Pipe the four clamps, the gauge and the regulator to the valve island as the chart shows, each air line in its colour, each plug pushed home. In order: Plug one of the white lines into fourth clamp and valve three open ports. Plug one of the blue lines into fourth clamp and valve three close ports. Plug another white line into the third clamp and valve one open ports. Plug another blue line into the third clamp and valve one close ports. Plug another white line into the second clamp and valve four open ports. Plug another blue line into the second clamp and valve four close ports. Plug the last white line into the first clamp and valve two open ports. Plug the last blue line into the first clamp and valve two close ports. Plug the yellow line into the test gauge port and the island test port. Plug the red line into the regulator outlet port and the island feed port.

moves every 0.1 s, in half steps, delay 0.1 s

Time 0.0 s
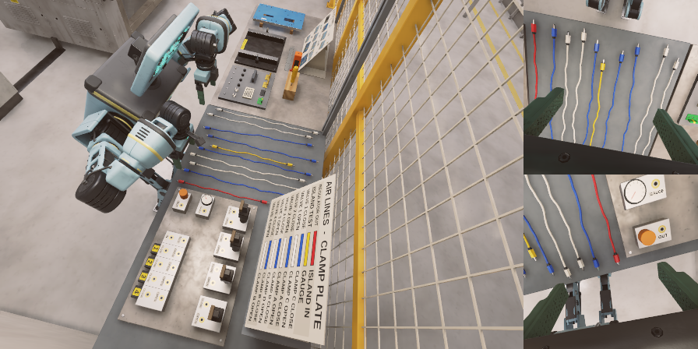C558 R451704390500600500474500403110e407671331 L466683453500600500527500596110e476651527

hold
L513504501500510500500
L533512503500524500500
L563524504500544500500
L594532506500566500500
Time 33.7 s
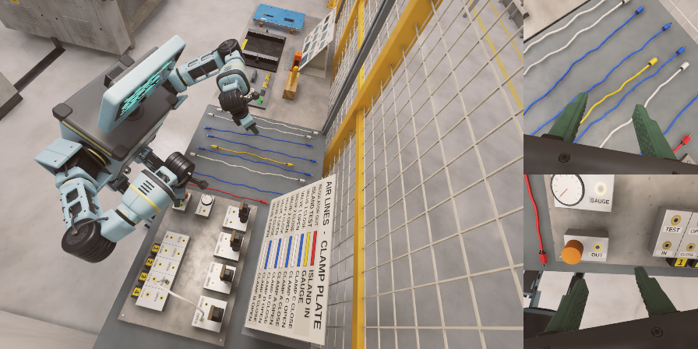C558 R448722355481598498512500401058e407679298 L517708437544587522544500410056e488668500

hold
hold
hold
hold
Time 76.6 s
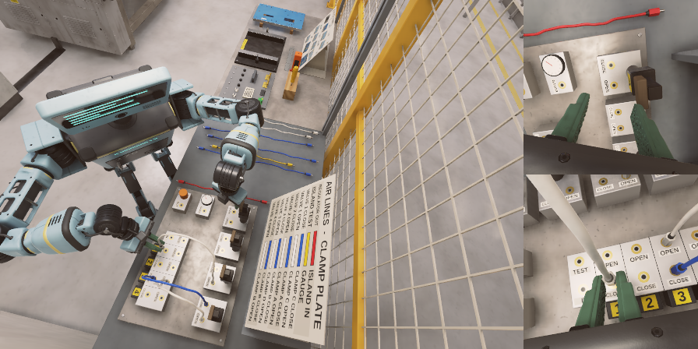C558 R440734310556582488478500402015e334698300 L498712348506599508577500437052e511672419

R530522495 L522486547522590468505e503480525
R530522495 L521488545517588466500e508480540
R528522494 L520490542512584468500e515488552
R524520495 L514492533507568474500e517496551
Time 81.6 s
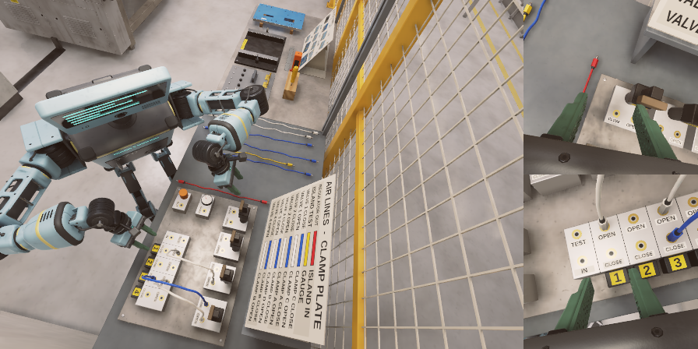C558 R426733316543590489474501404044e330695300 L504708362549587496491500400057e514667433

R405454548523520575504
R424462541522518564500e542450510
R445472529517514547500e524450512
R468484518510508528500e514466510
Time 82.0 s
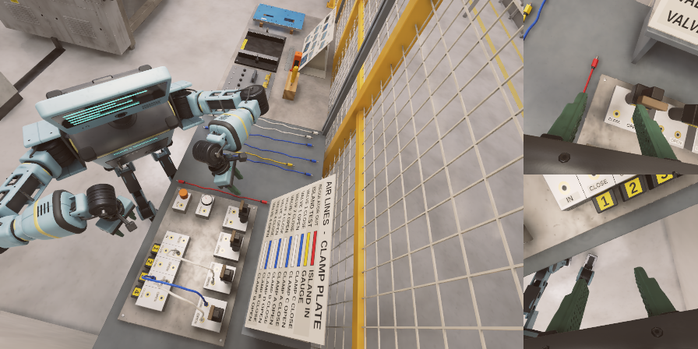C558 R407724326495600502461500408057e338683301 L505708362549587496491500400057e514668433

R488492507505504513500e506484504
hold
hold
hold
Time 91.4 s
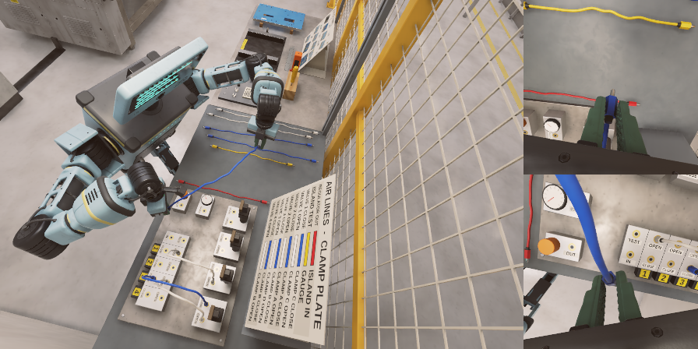C558 R439710334508600501522499402015e370682301 L520706403496600493594501465014e517670483

B485482432
B487484440
B490487451
B493490464
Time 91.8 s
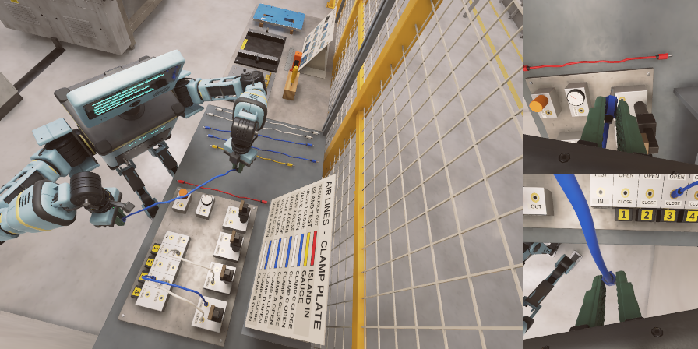C558 R406710324509600499502499400015e332682305 L499706376495600494585501447014e513670454

B496494479
hold
hold
hold
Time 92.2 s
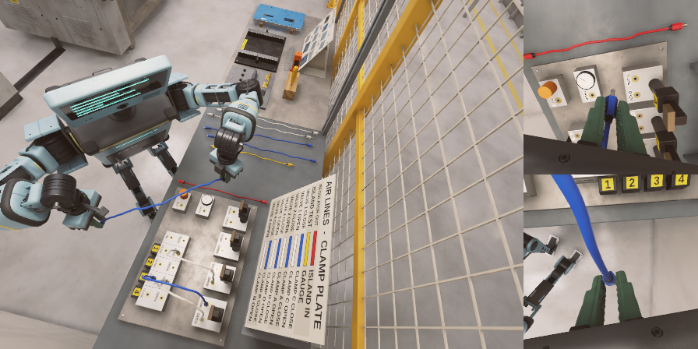C558 R394710322509600498495499400015e319682308 L490706367494600494581501441014e510670444

hold
hold
hold
R501502497 L496506472493486505500
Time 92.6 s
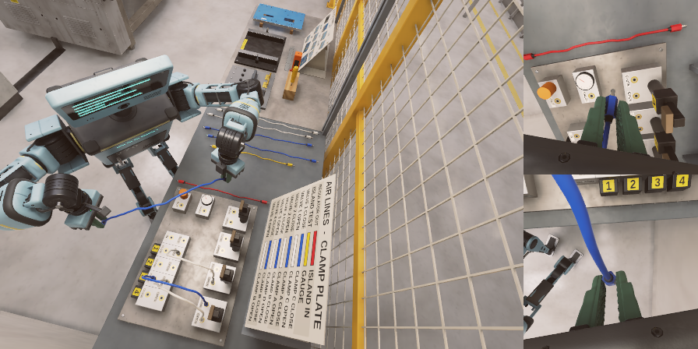C558 R395710322508600498495499400015e320682308 L491706367494600494581501441014e510671444

R500506496499500498500 L491512435486470507500
R499512492500502496500 L482520389474448510500
R500516487500502494500 L477526357466432511500e480508439
R501518485501502491500 L476532336458422507500e469502428
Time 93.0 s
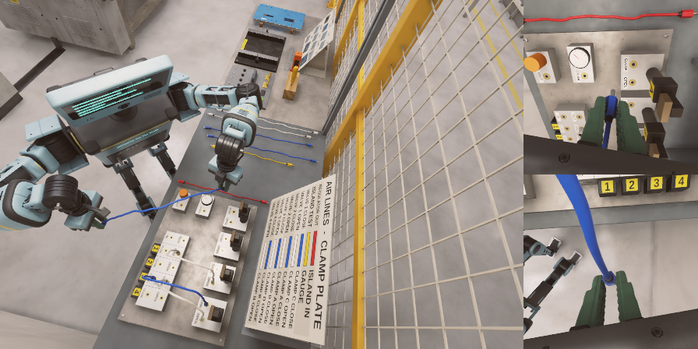C558 R395711321510600498494499400015e318683308 L489708354492598482591500460014e509672438

R498520484501502491500 L478536331456418501500
R499522481500504489500 L477538336458418496500
R499526479498504490500 L481542351465424492500
R499526479498504490500 L490544386475438490500
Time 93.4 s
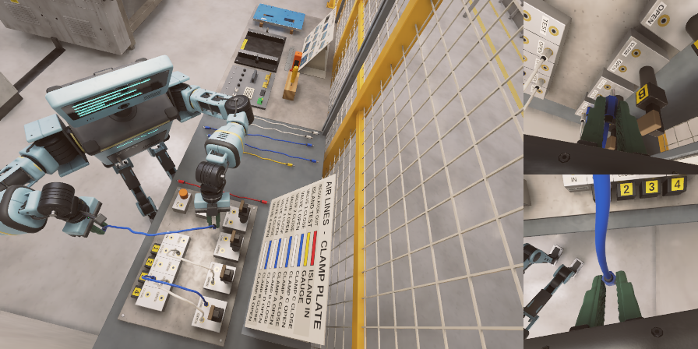C558 R394716318516599498492499400015e314687309 L483716320508589454598500517014e499673420

R499526479500504489500 L501546423485452493500e434516426
R501524480500504489500 L514554450492462496500
R502524482500504489500 L520562463497470499500
R500520483499502492500 L523568470499474498500
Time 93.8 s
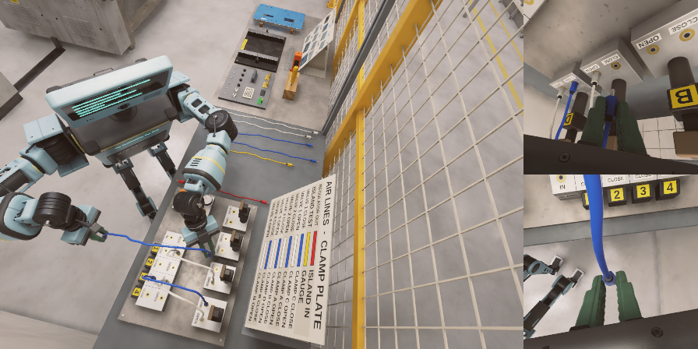C558 R394721314522597497489500401015e308691310 L482725302529582451586500550014e485677403

R499518485500502494500 L520566473499478498500
R498512490500502494500 L515552482499484498500
R500508494 L511534490500490500500
L507516495
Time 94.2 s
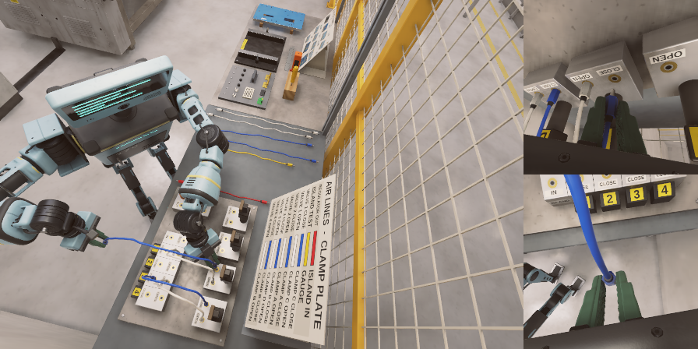C558 R394725310529596496487500401015e305694311 L486740295538582457575500566014e478687396

hold
hold
hold
hold
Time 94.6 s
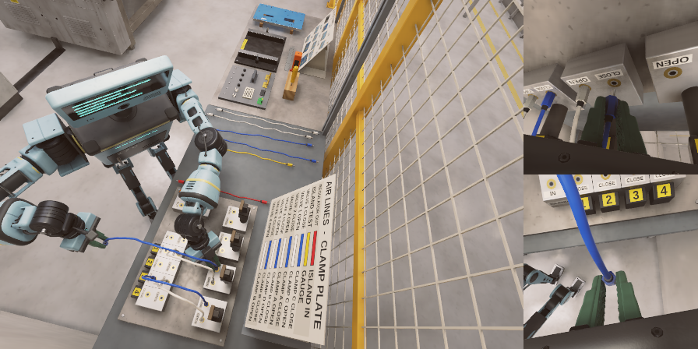C558 R394726310529596496487500401015e304694311 L487742295539582458574500567014e476689395

hold
R503500501
L501500502
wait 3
L499502498
L499506498
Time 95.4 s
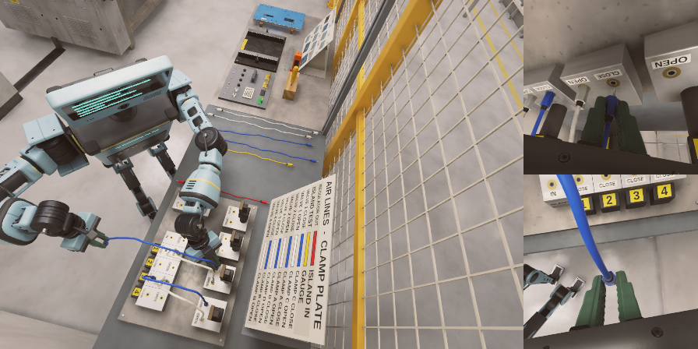C558 R394726310529596496487500401015e305694311 L487742295539582458574500567014e477689395

L499510498
L499512498
L499512498
L500512500
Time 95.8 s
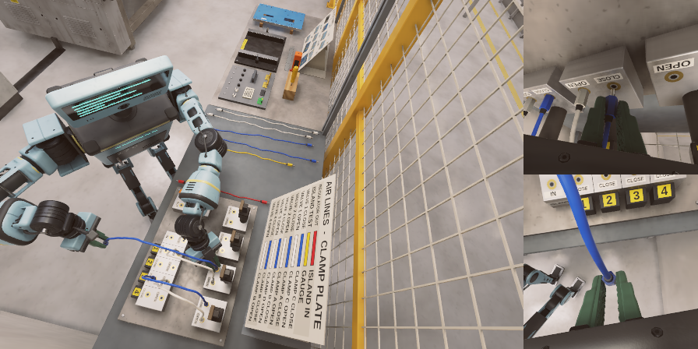C558 R394726310529596496487500401015e305694311 L487744295539582458574500567014e476690394

L500512500e498498501
L500512500
L500514500
L500516500
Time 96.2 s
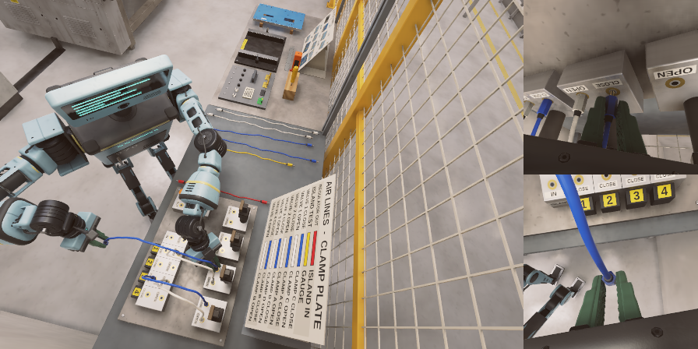C558 R394725310529596496487500401015e304693311 L487745295539582457574500567014e476690394

L499518498
L499520498
L499524498
L500528500
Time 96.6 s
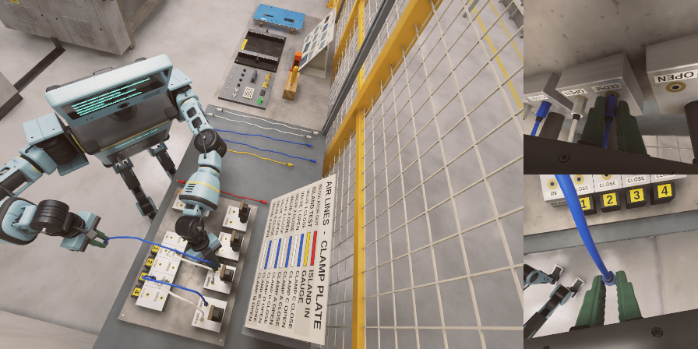C558 R394725310529596496487500401015e304694311 L487747295539581457574500567014e476691394

L500530500
L499528498
L499532498
L501502497500500500500
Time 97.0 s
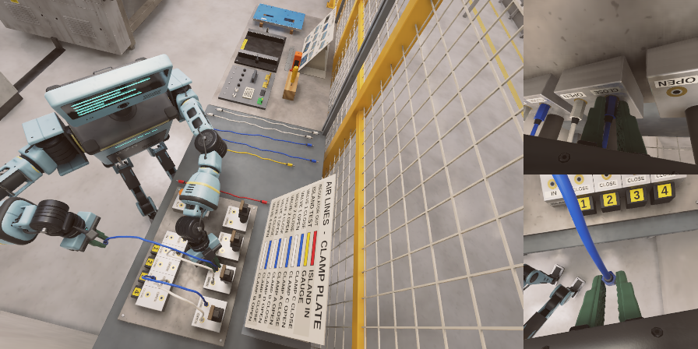C558 R394725310529596496487500401015e304694311 L487748295540581456574500567015e476692394

L502502499503500503500
hold
L502502499500500500500
hold
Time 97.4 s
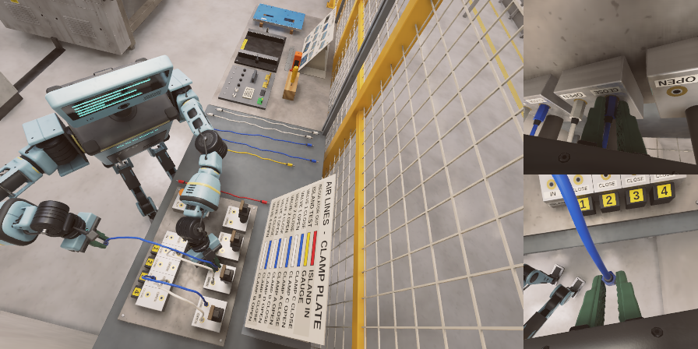C558 R394726310529596496487500401015e304694311 L487748295539582457574500567014e477692394

hold
hold
R504502500499500498500 L500502500503500501510
R510502503500500496500 L500502500503500501509
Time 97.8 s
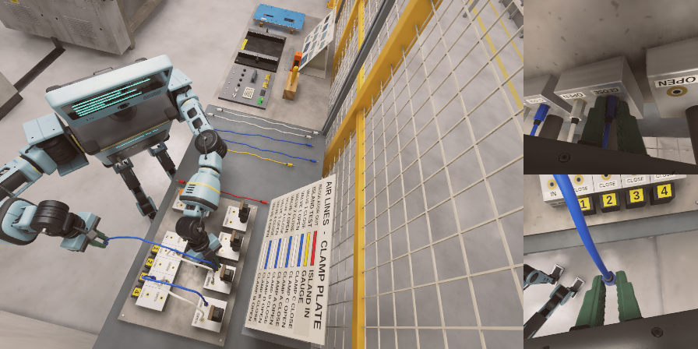C558 R394726310529596496487500401015e304694311 L487748295539581457574500567014e477692394

R515502505500502494500 L496500501
R522504507498504490500 L490494508
R529506509498504488500 L475482520
R533506509499504485500 L461470534500500500504
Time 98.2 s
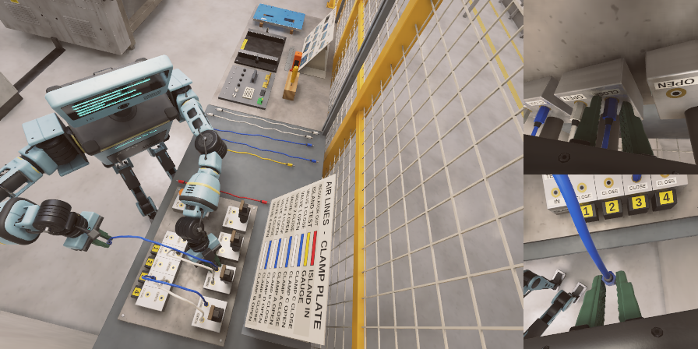C558 R398726311533594495486500401015e305694311 L486748295539582458574500567023e477691394

R538506509498504484500 L457462544e523446528
R540508511498504484500 L461458555501500502504
R542510510498504484500 L478452579507504508500
R544510509496504484500 L497446606516508513505
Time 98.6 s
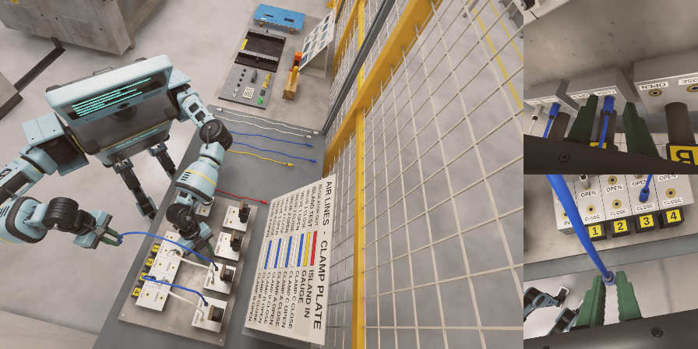C558 R405728313543590493483500402015e307695310 L478740304539582457574500567032e482681400

R543508507497504486500 L513440634522514520500e578450601
R539508507498502488500 L520440652529518526505e579460616
R536508504498502490500 L523442660534522528500e570470619
R536510504498502490500 L522448658537524525504
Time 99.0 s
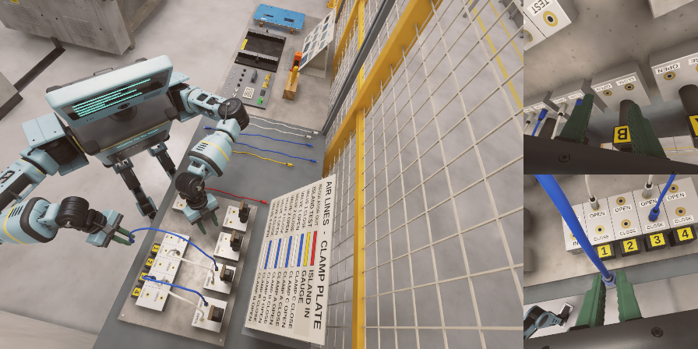C558 R414730314552585490480500402015e311697308 L480728331525591467580500560042e498671420

R536512499499502492500 L520460646533526520500
R537512497499502496500 L516472630528528517504
R538516494e535500491 L514480618526532514500
R540522494e538500492 L512486613525536510504
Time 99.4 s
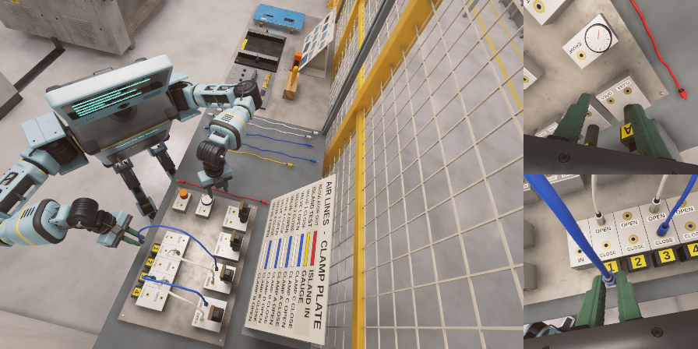C558 R422732314556582488478500402015e317699306 L485719362507599486590500544050e509669442

R542524493 L509488605522540509500
R541528491 L508488597520540508500
R540530492 L509492586518538504500
R536528493499500498500 L506492573516532503504
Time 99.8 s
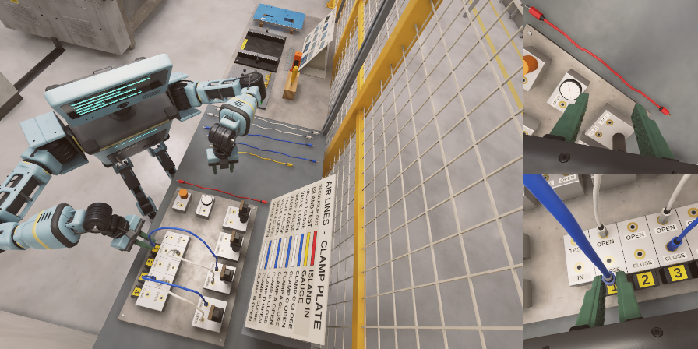C558 R431737312556582488478500402015e325700305 L488716384500600501598500518054e513672457

R528522494 L504496552511524502500
R518514496 L504498533507516502500
R508508497 L502498516504508500500
hold
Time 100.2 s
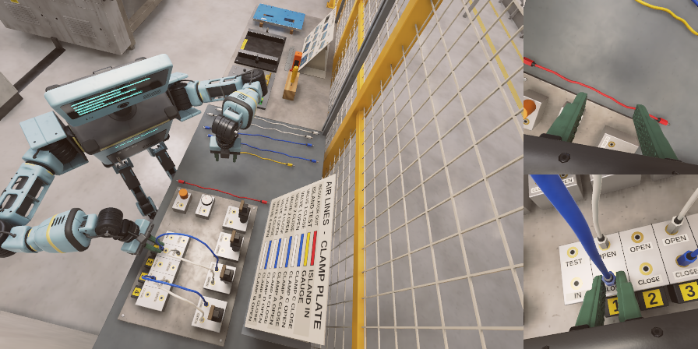C558 R437742311556582488478500402015e331702304 L489715396500600509600500499058e514673464

L498500501
hold
hold
R503500501
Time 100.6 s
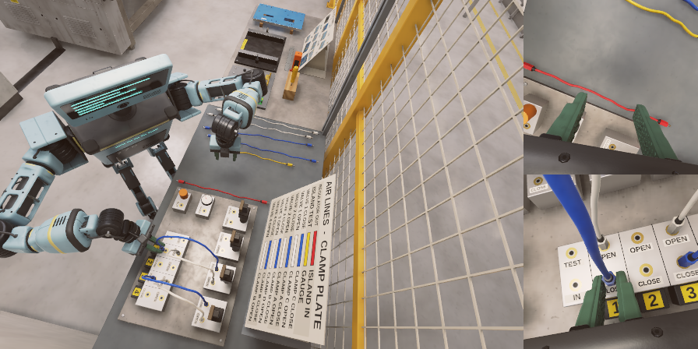C558 R437742311556582488478500402015e331703304 L489715397500600510600500498058e514673464

R508500504
R510500505
R508500504
R503502501
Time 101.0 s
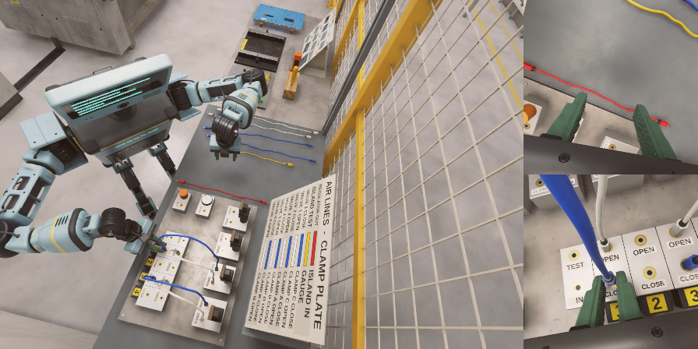C558 R439742311556582488478500402015e332703304 L489715397500600510600500498058e514673464

R500506500
R500510500
R500510500
R500510500
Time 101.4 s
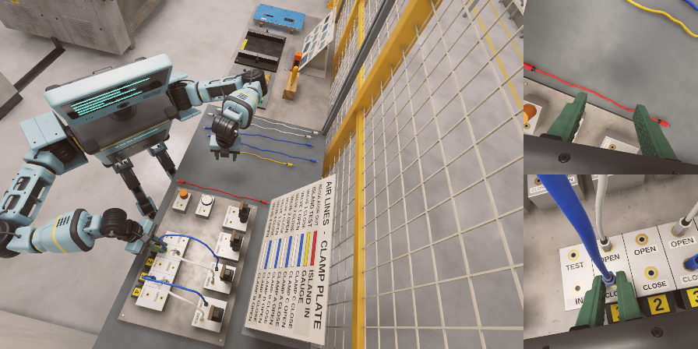C558 R439743311556582488478500402015e333703304 L489715397500600510600500498058e514673464

R500512500
R500514500501500502500
R499516503
R499516503
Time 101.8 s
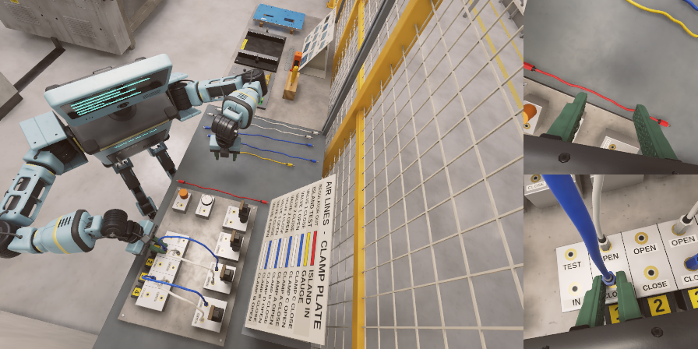C558 R439745311556582487478500402015e333704304 L489715397500600510600500498058e514673464

R499518503
R499520503
R499524503
R499528503
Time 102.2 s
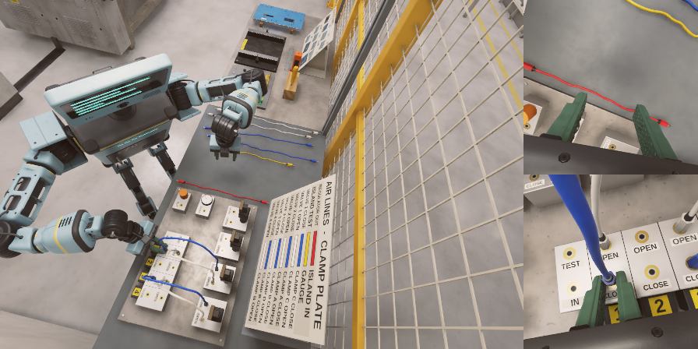C558 R439746311557581487478500402015e332705304 L489715397500600510600500498058e514673464

R499530503
R499528503
R499532503e504504499
R502502499501500502500e502498499
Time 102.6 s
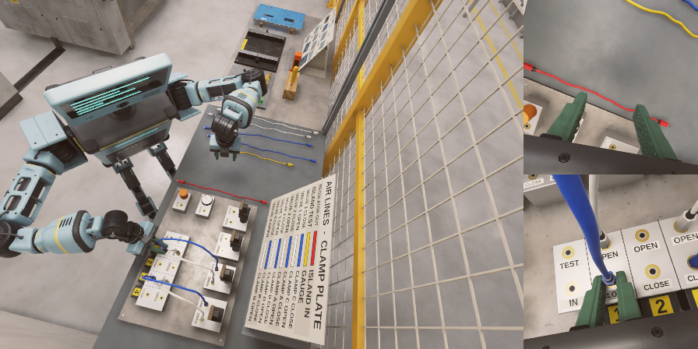C558 R439747311558580487478500402015e332706304 L489715397500600510600500498058e514673464

R500502500501500504500
hold
hold
hold
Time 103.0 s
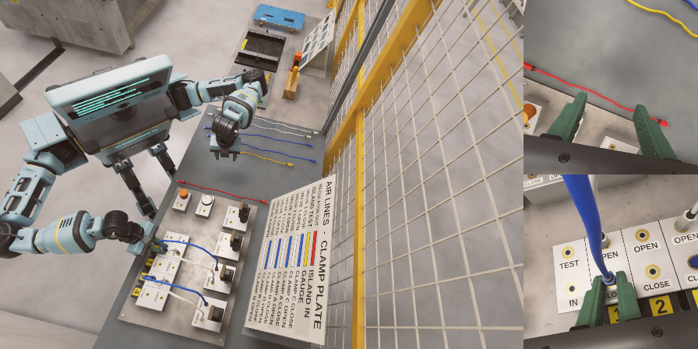C558 R439748311557581487478500402015e332706304 L489715397500600510600500498058e514673464

hold
hold
R501502502501500504510
hold
R498498501501498502504
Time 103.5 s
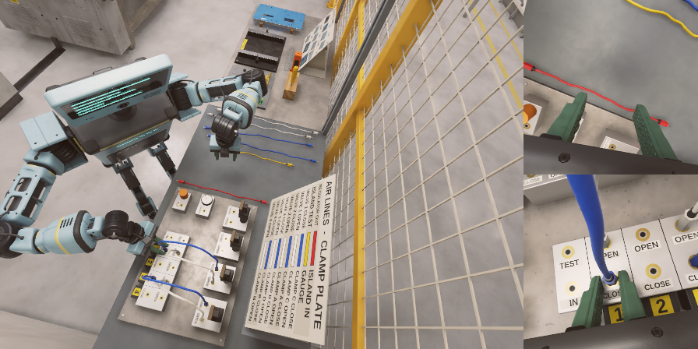C558 R439748311556582488478500402025e333706304 L489715397500600510600500498058e514673464

R492494501
R480486503
R460476506
R444466510500502500504
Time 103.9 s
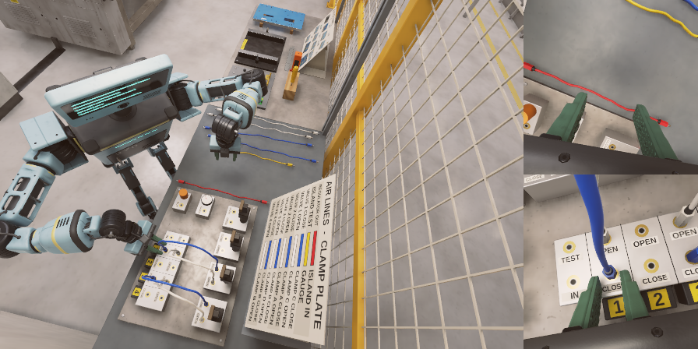C558 R436746312556582488479500402024e331705304 L489715397500600510600500498058e514673464

R435460514
R437458521501502508508
R443456530503502520500
R446456545510506539510
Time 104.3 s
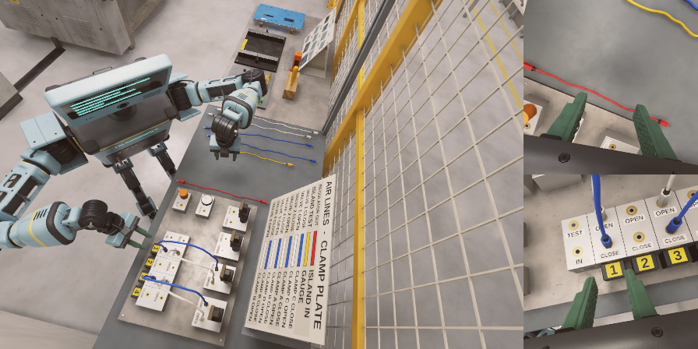C558 R423737316553584487477500403034e320701306 L489715397500600510600500498058e514673464

R450452561515512558500e572434493
R454452571518514570509e601428497 Le500498500
R458456571519514574500e610438504
R466464564520512565504e596448511
